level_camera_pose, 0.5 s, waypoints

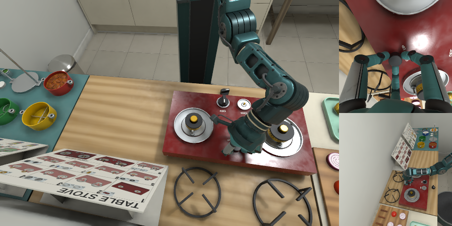R 172 574 194, 0 100 1, 84 -1 55, 31, tips 0 -25 151, 21 12 152, -20 12 151. Base. Camera 654, -7 87 49, 100 8 0
R543644298500600501584499555031t500500500i500500500m500500500 B500500500

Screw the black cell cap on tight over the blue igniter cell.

R543644298501600500526500597029t500502502i501500500m501499502
